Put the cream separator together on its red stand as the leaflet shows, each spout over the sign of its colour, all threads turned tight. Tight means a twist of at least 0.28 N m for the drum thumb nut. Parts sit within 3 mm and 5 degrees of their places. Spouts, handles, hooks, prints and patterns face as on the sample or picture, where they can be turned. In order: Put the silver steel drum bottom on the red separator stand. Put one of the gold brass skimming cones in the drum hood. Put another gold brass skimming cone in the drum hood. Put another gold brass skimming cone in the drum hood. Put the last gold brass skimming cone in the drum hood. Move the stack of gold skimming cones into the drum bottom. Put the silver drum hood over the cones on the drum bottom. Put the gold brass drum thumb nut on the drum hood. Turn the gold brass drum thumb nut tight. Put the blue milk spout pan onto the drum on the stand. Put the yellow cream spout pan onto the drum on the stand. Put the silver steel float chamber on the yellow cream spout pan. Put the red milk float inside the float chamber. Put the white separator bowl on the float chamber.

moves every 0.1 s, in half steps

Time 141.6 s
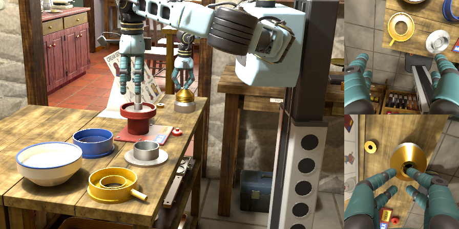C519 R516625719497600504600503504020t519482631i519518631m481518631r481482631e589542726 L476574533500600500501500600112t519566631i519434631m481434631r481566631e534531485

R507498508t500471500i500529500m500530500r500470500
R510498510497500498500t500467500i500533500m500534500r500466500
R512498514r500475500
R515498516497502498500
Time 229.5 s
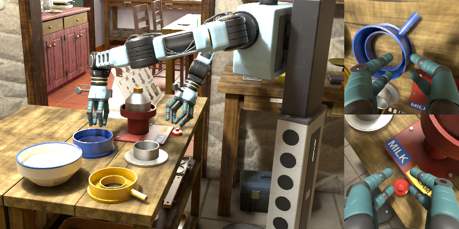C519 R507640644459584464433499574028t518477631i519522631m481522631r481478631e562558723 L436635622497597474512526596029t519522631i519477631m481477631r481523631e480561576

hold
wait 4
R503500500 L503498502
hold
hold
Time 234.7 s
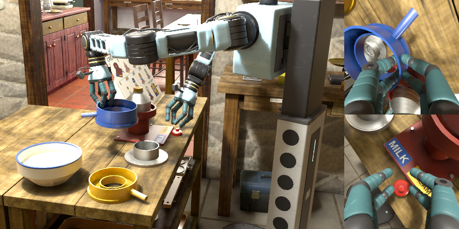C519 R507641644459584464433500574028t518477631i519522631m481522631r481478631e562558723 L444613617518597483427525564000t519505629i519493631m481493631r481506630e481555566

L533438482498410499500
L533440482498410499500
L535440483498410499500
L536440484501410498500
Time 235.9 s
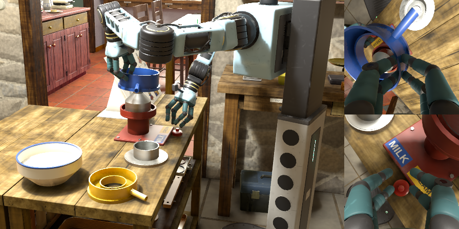C519 R507641644459584464433499574028t518477631i519522631m481522631r481478631e562558723 L463588615517597517430524432000t519505629i519493631m481493631r481506630e492548541

L545492557502414497500e503492492
L536506563504420498500
L526518563503432500500t499475484i500542459m500543459
L519522556503442500500
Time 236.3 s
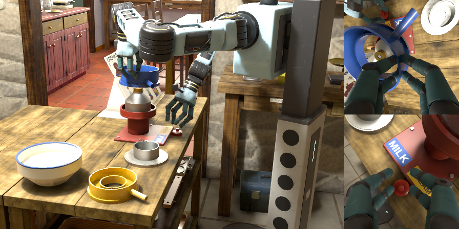C519 R507641644459584464433499574028t518477631i519522631m481522631r481478631e562558723 L468590624508597523465524410000t519505629i519493631m481493631r481506630e492547541

L511520545501456498500
L510516534501468498500
L506510522
L505504511503490500500
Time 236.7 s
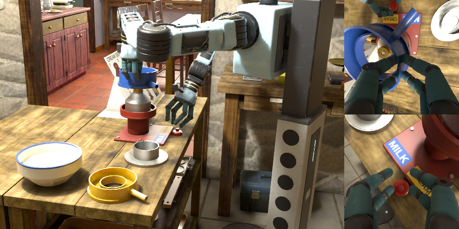C519 R507641644459584464433499574028t518477631i519522631m481522631r481478631e562558723 L468593630505597524481524405000t519505629i519493631m481493631r481506630e490548544

hold
hold
hold
L504502501508502499500
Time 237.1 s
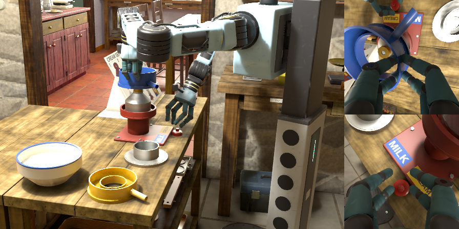C519 R507641644459584464433499574028t518477631i519522631m481522631r481478631e562558723 L468593630504597525483525405000t519505629i519493631m481493631r481506630e490548544

L504508501514502498500
L506514499
L504516498
L503524500
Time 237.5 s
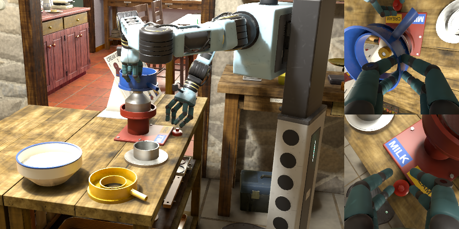C519 R507641644459584464433499574028t518477631i519522631m481522631r481478631e562558723 L469595630506595530482531406000t519505629i519493631m481493631r481506630e492549542

L503532502
L503544502
L504550501
L503554500
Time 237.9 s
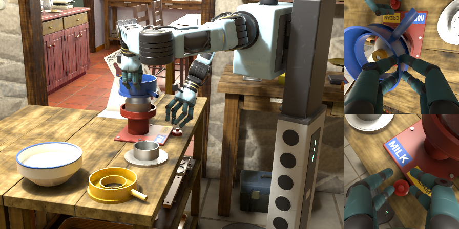C519 R507641644459584464433499574028t518477631i519522631m481522631r481478631e562558723 L469603630506595530482531406000t519505629i519493631m481493631r481506630e492550542

L503556500t499475485i501542458
L503556500
L504552501
L504544501
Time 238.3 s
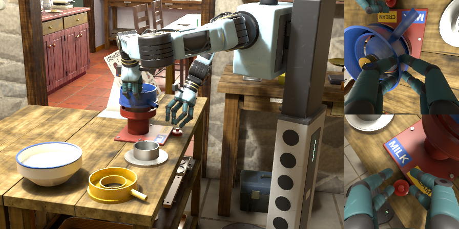C519 R507641644459584464433499574028t518477631i519522631m481522631r481478631e562558723 L469612630506595530482531407000t519506630i519493631m481493631r481506630e492552542

L503534500
L503526500
L503518500
L503512500
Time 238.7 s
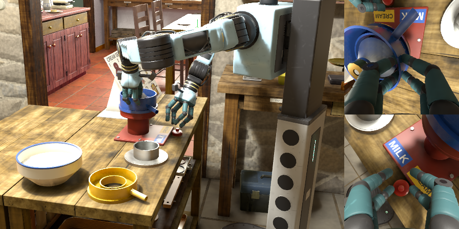C519 R507641644459584464433499574028t518477631i519522631m481522631r481478631e562558723 L469617630506595530482531407000t519506630i519493631m481493631r481506630e492554542

hold
L503502500
hold
hold
hold
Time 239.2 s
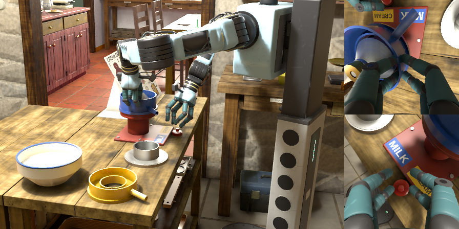C519 R507641644459584464433499574028t518477631i519522631m481522631r481478631e562558723 L469618630506595530482531407000t519506630i519493631m481493631r481506630e492554542

L504498501t500481490i500536471m500536471r501467475
Lt500493497i500514493m500514493r500487494
Lt500501500i500499500m500499500r500501500
Lt500503500i500497500m500497500r500503500
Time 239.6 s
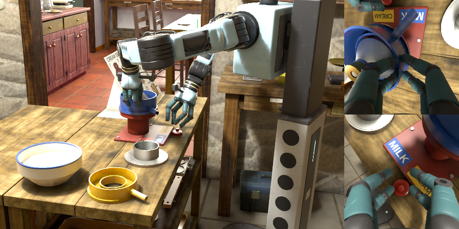C519 R507641644459584464433499574028t518477631i519522631m481522631r481478631e562558723 L469618630506595530482531407000t519507630i519491632m481491632r481508631e492554542

Lt500505500i500496500m500496500r500505500
Lt500510500i500492499m500491499r500509500
Lt500509501i500492499r500508500
Lt500505501i500495500m500495500r500505500
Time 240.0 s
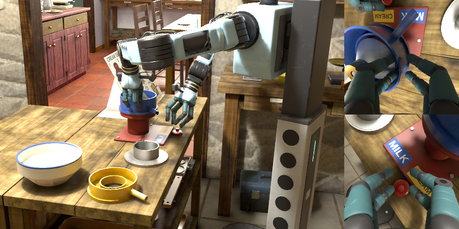C519 R507641644459584464433499574028t518477631i519522631m481522631r481478631e562558723 L469618630506595531482531407017t519517631i519484631m481484631r481516631e492554542

hold
L502498501
L502496501
L502492501
L503486500
L503474500
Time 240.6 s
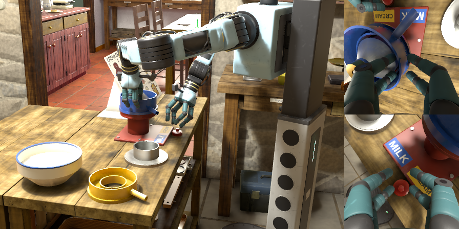C519 R507641644459584464433499574028t518477631i519522631m481522631r481478631e562558723 L469617630506595531482531407018t519517631i519483631m481483631r481517631e492554542

L503462500
L503446500
L503436500
L503434500
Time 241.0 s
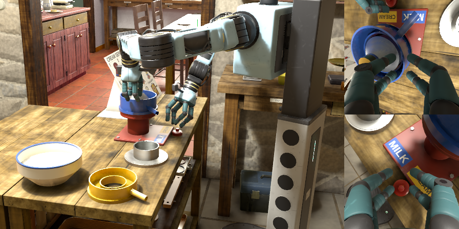C519 R507641644459584464433499574028t518477631i519522631m481522631r481478631e562558723 L469610630505595531482531407018t519517631i519483631m481483631r481517631e492552541

L504442501
L503460502
hold
hold
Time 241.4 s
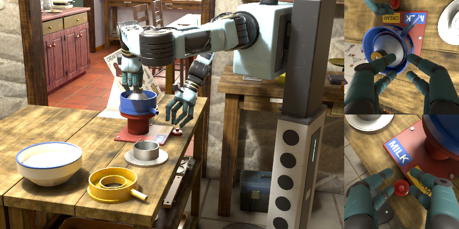C519 R507641644459584464433499574028t518477631i519522631m481522631r481478631e562558723 L469603630506595531482531407018t519517631i519483631m481483631r481517631e492551541

hold
L503498500
hold
L503498492499502502500t500512500i500488500m500488500r500512500
L501498481499506502500t500524500i500476500m500476500r500524500
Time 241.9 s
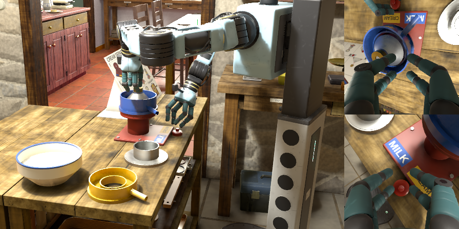C519 R507641644459584464433499574028t518477631i519522631m481522631r481478631e562558723 L469602630506595531482531407022t519519631i519481631m481481631r481519631e492551541

L498504462497514500500t500534500i500466500m500466500r500534500
L496512438496524502500t500527500i500472500m500472500r500528500
L494524414493536502500i500482499m500482499
L493536391492550504500
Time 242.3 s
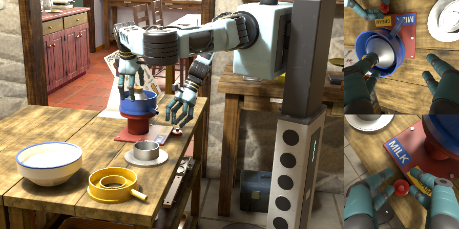C519 R507641644459584464433499574028t518477631i519522631m481522631r481478631e562558723 L468604622508596528471529409088t519553632i519449632m481449632r481551632e496549536

L492546375489564505500
L492550365488576506500
L491554363489582509500
L490554364489586509500
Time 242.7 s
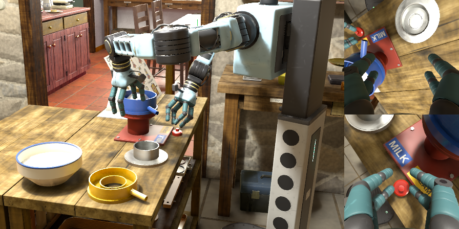C519 R507641644459584464433499574028t518477631i519522631m481522631r481478631e562558723 L466612601514597519438523425093t519554631i519446631m481446631r481554631e503547529

L491552367489586512500
L492552368491588513500
L494552369492588514500e541486471
L492552368494588515500e542488473
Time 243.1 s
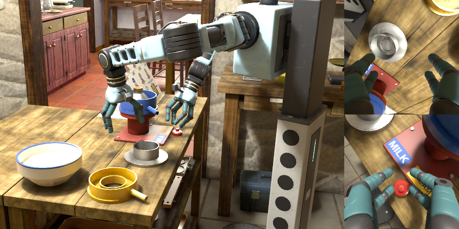C519 R507641644459584464433499574028t518477631i519522631m481522631r481478631e562558723 L464621579513599508409515461093t519554631i519446631m481446631r481554631e510544524

L492554368494588515500
L493556364495588516500
L492558361498584516500
L494556362499578514500
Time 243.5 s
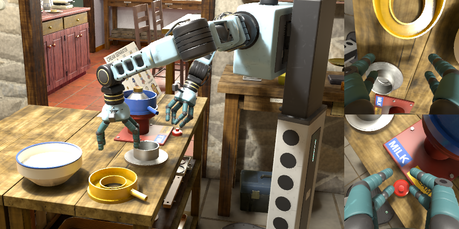C519 R507641644459584464433499574028t518477631i519522631m481522631r481478631e562558723 L462630558507600501401507507093t519555631i519446631m481446631r481554631e517541520

L494552372501568513500
L495544388500556510500
L496536410501542508500
L497526433501528506500
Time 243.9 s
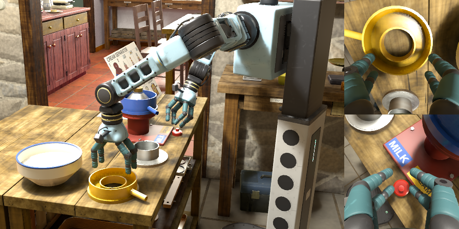C519 R507641644459584464433499574028t518477631i519522631m481522631r481478631e562558723 L461638539502600501408501540093t519555631i519446631m481446631r481554631e520539519

L497516456499518504500
hold
hold
hold
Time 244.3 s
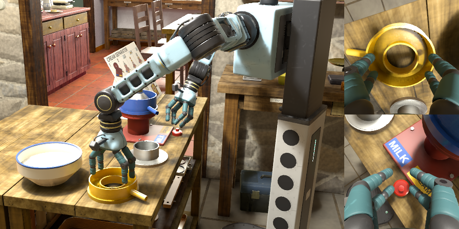C519 R507641644459584464433499574028t518477631i519522631m481522631r481478631e562558723 L460641533500600501412500547093t519555631i519446631m481446631r481554631e520540519

hold
hold
L504514501t500496500i500505500m500505500r500496500
L504528501499498502500
L504540501t500496500r500496500
